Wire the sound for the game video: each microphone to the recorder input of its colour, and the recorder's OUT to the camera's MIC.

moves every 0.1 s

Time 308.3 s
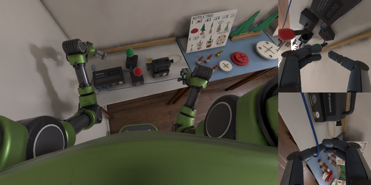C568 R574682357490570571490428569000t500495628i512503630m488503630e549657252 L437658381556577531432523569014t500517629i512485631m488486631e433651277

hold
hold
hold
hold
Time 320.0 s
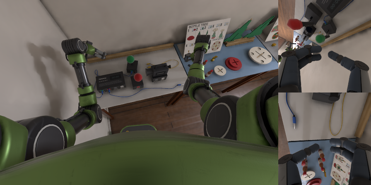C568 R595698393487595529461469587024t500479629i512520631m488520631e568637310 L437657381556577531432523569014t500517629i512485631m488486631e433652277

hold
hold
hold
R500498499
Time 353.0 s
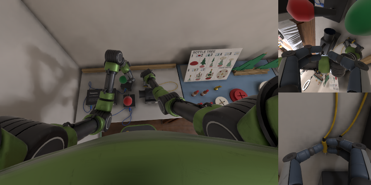C568 R510749373501599487505487401006t500489628i512512630m488512630e536647293 L485681346545581462489548587014t500516629i512486630m488485630e445653271

R501497496t500504498
R501493496m500496499
R501489497
R500486498
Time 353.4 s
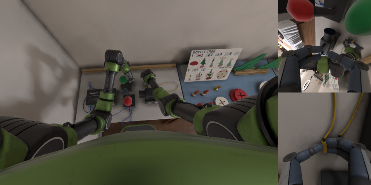C568 R511748372501599487505487401006t500489628i512511630m488512630e537649290 L485681346545581462489548587014t500516629i512486630m488485630e445653270

R500484499
R500486499
R500488499
R500492500
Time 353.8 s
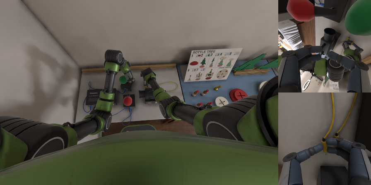C568 R511744372501599487505487401006t500489628i512511630m488512630e538650287 L485681346545581462489548587014t500516629i512486630m488485630e445653271

hold
hold
hold
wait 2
R500498499
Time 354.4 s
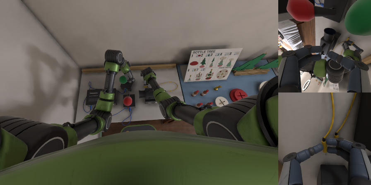C568 R511743372501599487505487401006t500489628i512511630m488512630e538650287 L485681346545581462489548587014t500516629i512486630m488485630e445653271

hold
hold
hold
R509499497498504501500t500506497i500495498m500494497 L504501498502500501500t500505500i500495500m500495500
R519498496495508502500t500510494i500491496m500491495 L508501497503500501500t500513500i500487500m500487500
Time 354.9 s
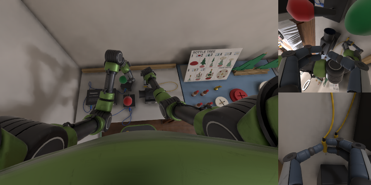C568 R511742372501599487505487401006t500489628i512511630m488512630e538650287 L485681346544581462489548587014t500516629i512485630m488485630e445653270

R531497494492513504500t500511493i500491495m500491495 L514502497505500502500t500513500i500486500m500487500
R538497493490517505500t500511493i500490495m500491495 L518503496507500502500i500490500
R543497492489519505500m500490495 L520504496508501503500
R545496491489520505500 L521504495508501503500m500498500
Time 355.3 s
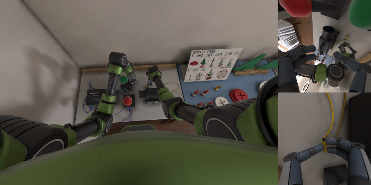C568 R522742370493597478488477403004t500490627i512511630m488511630e542650287 L490682345542585467488541590041t500530629i512471630m488472631e446654268

R545496490489521506500 L521504495508501503500
R545496487489521506500 L521504495508500502500
R544497484489521506500 L521504495508501502500
R543498481490521506500 L521504495508501502500
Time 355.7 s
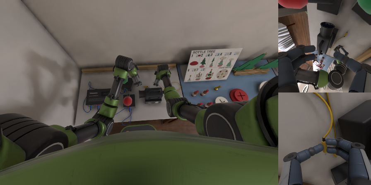C568 R534741367481593470471465411004t500490627i512511630m488511630e547651288 L496684344540588474487534593042t500530629i512471630m488471631e448654264

R541498478490521507500 L521504495508501502500
R540499475490521507500 L521504494507501502500
R536500470490521507500 L521504494507501502500
R533502465491521507500 L522505494506502502500
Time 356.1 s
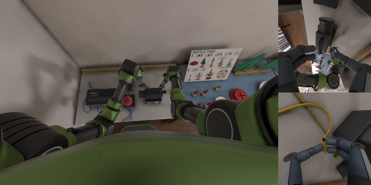C568 R548740360466588466454453425004t500490627i512511630m488511630e553652285 L503685343537591481488525596042t500530629i512471630m488471631e448655262

R528502460491521507500 L523505494505502501500
R523502456491522507500 L523505493505502501500
R517502451490522506500 L524505493504503501500
R512501446490521506500 L524506492503503502500
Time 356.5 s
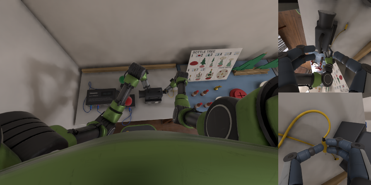C568 R557741345449580468441440446004t500490627i512511630m488511630e555654276 L511687341535593486490519598042t500530629i512471630m488471631e450655261

R504499442489521505500 L525507492502503502500
R497497440489521505500 L526507492502503501500
R487495439488521504500 L528508491501503502500
R477494439488520504500 L529509491499504502500
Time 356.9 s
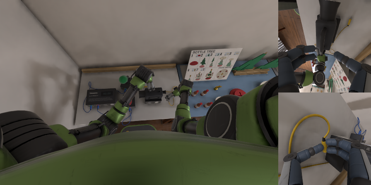C568 R558741329439574472435433466004t500490627i512511630m488511630e552657261 L519690339532594486493517598042t500530629i512471630m488471631e453654262

R464495442490520505500 L531510491498504504500
R455497448493521507500 L532510492497504506500
R451499460496520508500 L531512492496504507500
R453500473498517508500 L527513493496504507500
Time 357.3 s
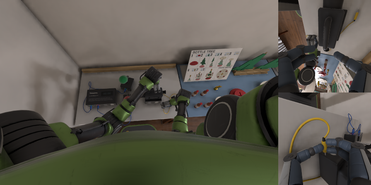C568 R544739310427566482434425491004t500490627i512511630m488511630e546656243 L530694337526595482496520598042t500530629i512471630m488471631e459652266

R466501488499512506500 L519517495497503505500
R479501498500507504500 L511519497
R491500504 L504521498
R495499505 L501520499500500501500
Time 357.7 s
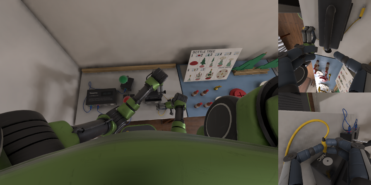C568 R535740308423563489437422498004t500490627i512511630m488511630e544656238 L535699336521595479498522597042t500530629i512471630m488471631e463650269

R498499504 L499520498
R499499503 L499520498
R499500503 L499520498
R499500503 L499519499
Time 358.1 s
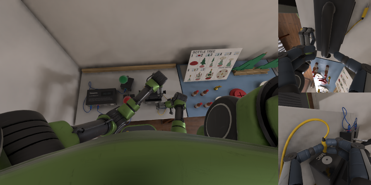C568 R535740310422562490438422498004t500490627i512511630m488511630e545656239 L535707335520596479498522597042t500530629i512471630m488471631e464650269

L499513499
R500499501
hold
hold
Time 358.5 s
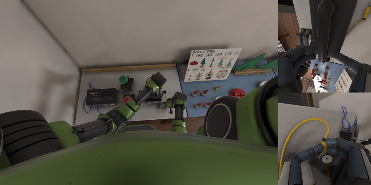C568 R535740310422562490438422498004t500490627i512511630m488511630e545656240 L535710335520596479498522598042t500530629i512471630m488471631e464651269

Lt500501501
Rt500510494i500490494
hold
Lt500501501
R498499500 L499501499
R497499502501501500500 L498503499
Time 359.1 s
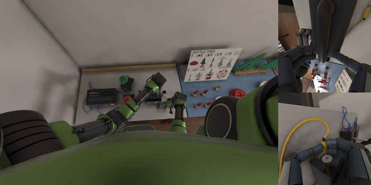C568 R535740311422562490438422498004t500490627i512510630m488511630e545656240 L535710336520596479498522598041t500529629i512471630m488471631e464651269

R497499504501502500500 L498506499
R496500505502502500500 L498509498t500503502
R497500506 L499511497
R497500507501501500500 L499514497t500505503
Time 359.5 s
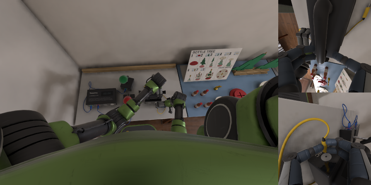C568 R534740313422562492438422498004t500490627i512510630m488511630e546656240 L535711336520596480498521598038t500526627i512471630m488471631e464651269

R498499508 L500516496t500506504
R499499507 L500518495t500508505
R500499506 L500518494t500510506
R501500505 Lt500512507
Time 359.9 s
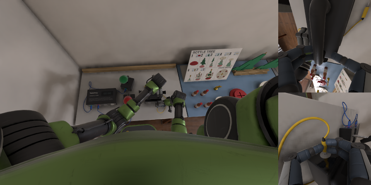C568 R534740315422562493438422498004t500490627i512510630m488510630e547656242 L536712337521596482498519598035t500523624i512471630m488471631e464651269

R501500504 Lt500514509
Lt500516509
Lt500518510
Lt500519511
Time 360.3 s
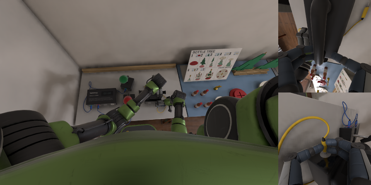C568 R534740316422562493438422498004t500490627i512510630m488511630e547656243 L536712337520596482498519598036t500524625i512471630m488471631e464651269

Lt500521511
hold
Rt500512493i500488493m500488493
R500500503t500517488i500484490m500484489 Lt500521509
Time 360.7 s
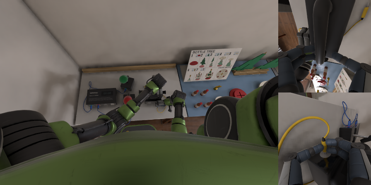C568 R534740316422562493438422498003t500490627i512510630m488510630e547656244 L536711337521596483497518598037t500525626i512471630m488471631e464651269

R499499504t500518487i500484489 L499518495
R499499506i500483489m500483489 L499518494t500521509
R499499508t500517489 Lt500521509
R499500510 L499518494t500521509
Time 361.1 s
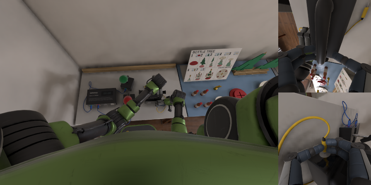C568 R533740317422562493438422498002t500491626i512510630m488510630e547656244 L536711337520596483497518598038t500526627i512471630m488471631e464651269

R499500511 L499518494
R499500511 L499519494495501500500t500520508
R500499511 L499519494t500520508
R500499511
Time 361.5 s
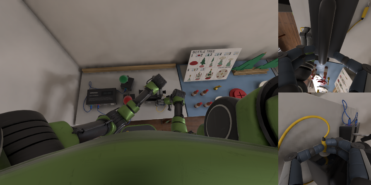C568 R533740318422562493438422498002t500491627i512510631m488510630e548657246 L536711337521596484498517598041t500529627i512471630m488471631e464651269

Lt500518508
hold
Lt500516508
Lt500515508
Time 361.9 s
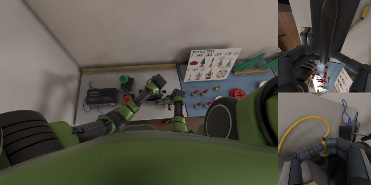C568 R533740319422562493438422499002t500491627i512510631m488510630e548657247 L536711337521597484498517599043t500531628i512471630m488471631e464651269

Ri500482487m500483488 Lt500514508
Lt500513508
hold
Lt500512508
Lt500511508
R500499505 L498520494
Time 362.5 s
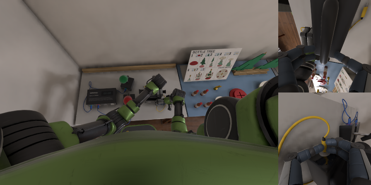C568 R533740319422562493438422499002t500491627i512510631m488510630e548657246 L536711337521597484498516599043t500531628i512471630m488471631e464651269

R499499502 L498519494t500511508
R499499500500500500500 L498518495t500511508
R499499498 L498517495t500511507
Rt500516490 Lt500511507
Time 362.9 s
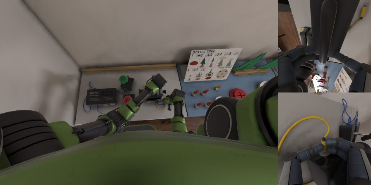C568 R533740318422562493438422499002t500491627i512510631m488510630e548657245 L536710337521596484498517599041t500529629i512471630m488471631e464651268

Rt500514491i500485489m500485490
Rt500506497i500493496m500494496 Lt500513507
Rt500499500i500501500m500501500
Rt500498500i500502500m500502500 Lt500514507
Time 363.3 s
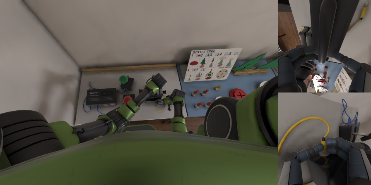C568 R533739318422562493438422499003t500490627i512510631m488510630e547657245 L536710337521596483498518598040t500528629i512471630m488471631e464651269

Rt500497500i500504500m500504500
R500501500t500496500i500505500m500505500 Lt500515507
Rt500493501i500507500m500507500
Ri500505500 Lt500516507
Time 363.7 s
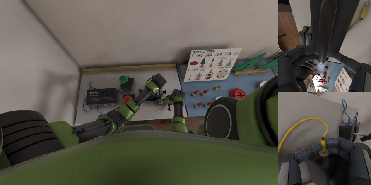C568 R533739318422562493438422498011t500486627i512514631m488514630e548657245 L536710337521596483498518598040t500528629i512471630m488471631e464651269

Rt500496502
hold
Rt500499501 Lt500517506
R499501498
R498502495t500502500i500497500m500498500
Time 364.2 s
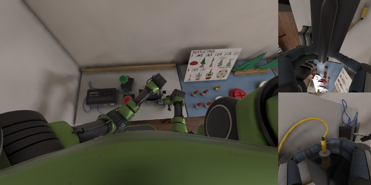C568 R533739318422562493438422498020t500481629i512518631m488518630e547656245 L536710337521596483498518598041t500529629i512471630m488471631e464651269

R498502495t500505500i500495500m500495500
Ri500495500 Lt500517506
Rt500505500i500495500m500495500
Rt500499500i500495500m500495500
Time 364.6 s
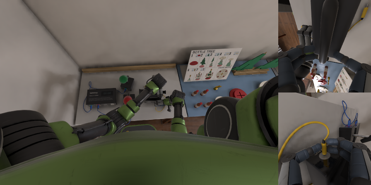C568 R532740316422562493438422498011t500486629i512513631m488514631e547656244 L536710337521596483498518598041t500529629i512471630m488471631e464651269

Rt500499500i500495500m500495500
Ri500495500m500495500
Ri500495500m500498500
Rt500502499i500498499m500498499
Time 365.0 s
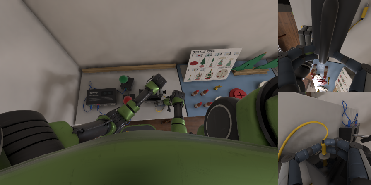C568 R532740316422562493438422498007t500484630i512508631m488510631e547656244 L536710337521596483498518598041t500529629i512471630m488471631e464651269

Rt500512493i500493495m500492495
Rt500519487i500487491m500486491
R500501501t500521484i500484489m500483489
Rt500518487i500486490m500485490
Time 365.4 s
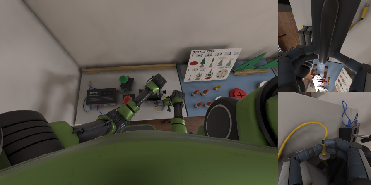C568 R532740316422562493438422498001t500489626i512507630m488509630e547656243 L536710337521596483498518598041t500529629i512471630m488471631e464651269

Rt500513492i500487492m500486492
Rt500511494i500489493m500488493
Rt500509495i500491494m500490494
Rt500507497i500493495m500491495
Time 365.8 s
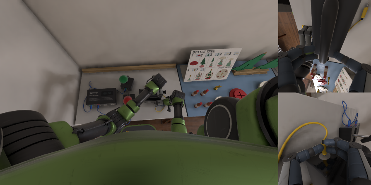C568 R532740316422562493438422498001t500489626i512507631m488509631e547656244 L536710337521596483498518598042t500530629i512471630m488471631e464651269

Rt500504499i500495497m500493497
Rt500502501i500497498m500495498
Rt500500501i500498499m500497498 Lt500516507
Rt500501500
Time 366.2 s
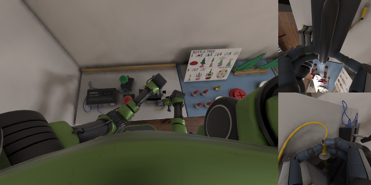C568 R532740316422562493438422498003t500488628i512507631m488509632e547656243 L536710337521596483498518598042t500530629i512471630m488471631e464651269

R500502502i500497498m500496498
hold
R500502502
hold
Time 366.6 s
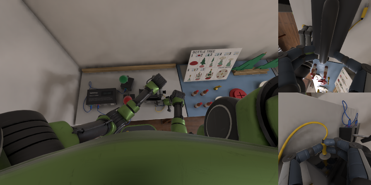C568 R532740316422562493438422498003t500488628i512507631m488510631e547656244 L536710337521596483498518598042t500530629i512471630m488471631e464651269

hold
R499501503
R499501505 L497517494
R499501506
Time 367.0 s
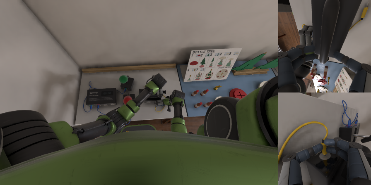C568 R532740317422562493438422498003t500488628i512507631m488510631e547656244 L536710337521596483498517598042t500530629i512471630m488471631e464651269

R499501507 L498517493
R499501509 L498517493
R500501510t500503499i500496498m500495497 Lt500514506
R500500511 Lt500512506
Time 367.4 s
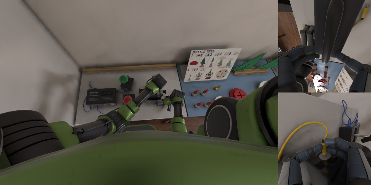C568 R532740318422562492438422499003t500488628i512507631m488510631e548657245 L536710337521596484498517599046t500534630i512471630m488471631e464651269

R500500512t500504498i500496497m500494497
R500500513 Lt500509506
R501500514
R501500514 L498519494t500507505
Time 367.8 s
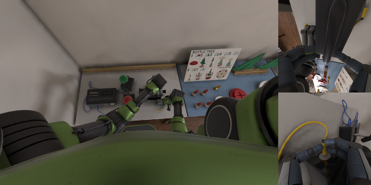C568 R532740318422562492438422499003t500488627i512507631m488509631e548657246 L536710337521597484498517599047t500535631i512471630m488471631e463651269

Lt500505505
Lt500504505
Lt500502504
Lt500501504
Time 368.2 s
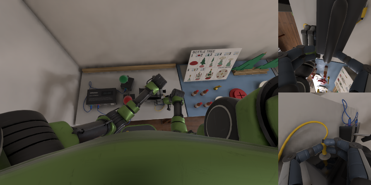C568 R532740319422562492438422499003t500488627i512507631m488510631e548657247 L536710337521597485498516599048t500536631i512471630m488471631e463651269

Lt500499504
Lt500498504
Lt500497503
Rt500505498i500494496m500493496 Lt500496503
Lt500495503
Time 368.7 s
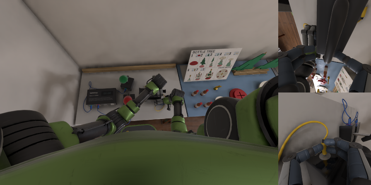C568 R532740319422562492438422499003t500488627i512507631m488510631e548657246 L536710337521597485498516599046t500534631i512471630m488471631e463651269

R500500510501502500500t500506497m500492496 Lt500496503
R498501512500504500500 L497517493t500497503
R498501513t500507497i500493496
R498500514
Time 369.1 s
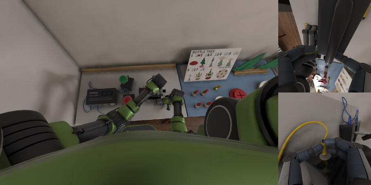C568 R531740319422562494438422501002t500489627i512507631m488510631e548657246 L536710337521596483498517598040t500528630i512471630m488471631e463651269

R499500515 L496515494t500502503
R499500517 Lt500503503
L497514494
hold
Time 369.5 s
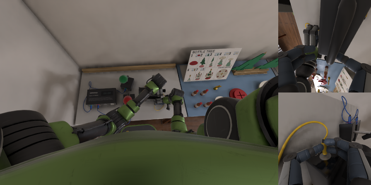C568 R531740320422562494438422501002t500489627i512507631m488510631e548657248 L536710337521596483498518598042t500530630i512471630m488471631e463651269

Lt500502503
L497515494
L497515494
hold
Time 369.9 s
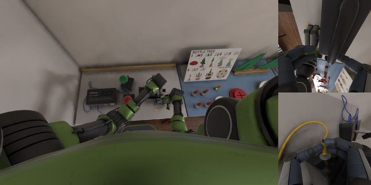C568 R531740321422562494438422501002t500490627i512508631m488510631e548657248 L536710337521596483498518598043t500531630i512471630m488471631e464651269

hold
Lt500499503
hold
hold
Lt500498503
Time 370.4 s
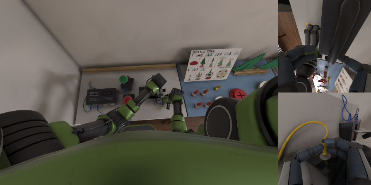C568 R531740321422562494438422501002t500490627i512508631m488510631e548657248 L536710337521596483498518598044t500532630i512471630m488471631e464651269

Rt500507497i500492495m500490495
Lt500497503
Rt500507496i500491494m500489494
R499500509501503500500 L497516491
R498501509501504500500t500508495i500490494 L497517491t500496503
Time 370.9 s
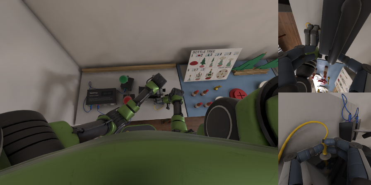C568 R531740321422562495438422501002t500490627i512508631m488510631e548657247 L536710337521596483498518598044t500532630i512471630m488471631e464651269

R498501509500506500500
Rt500509494i500489493m500488493 L497518491
R499500508498504500500 Lt500495503
hold
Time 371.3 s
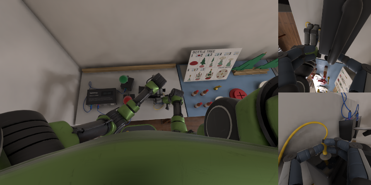C568 R530741322422562498438422505002t500490626i512508631m488510631e548657247 L536710338521596483498517598043t500531630i512471630m488471631e464651269

R499500508500503500500t500510493i500488492m500486492
R500500508502503499500
R500501508504501499500 Lt500496503
R501501508504499499500t500512493i500487492
